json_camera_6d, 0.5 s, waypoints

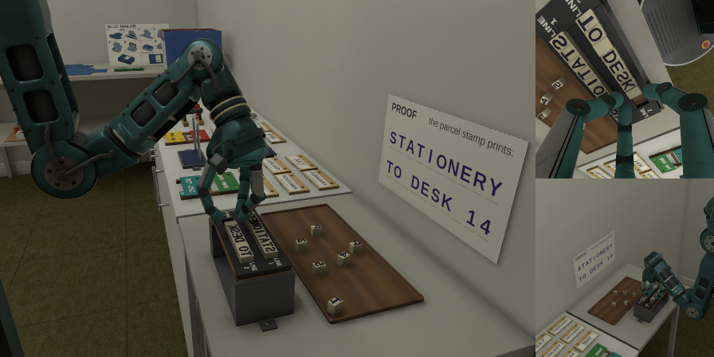R -49 53 694, -2 91 41, -73 -29 62, 21, tips 0 -11 153, 30 17 153, -9 5 152. Base. Camera 1173, 0 -92 -39
{"arm": {"position": [-0.049, 0.053, 0.694], "rotation": [-0.684, 0.290, -0.670, -0.730, -0.293, 0.618], "gripper": 0.021, "thumb": [0.000, -0.011, 0.153], "index": [0.030, 0.017, 0.153], "middle": [-0.009, 0.005, 0.152]}, "base": [0.000, 0.000, 0.000]}

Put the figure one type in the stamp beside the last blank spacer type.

{"arm": {"position": [-0.050, 0.033, 0.685], "rotation": [-0.684, 0.291, -0.670, -0.730, -0.293, 0.618], "gripper": 0.020, "thumb": [0.000, -0.010, 0.153], "index": [0.030, 0.017, 0.152], "middle": [-0.009, 0.005, 0.153]}, "base": [0.000, 0.000, 0.000]}
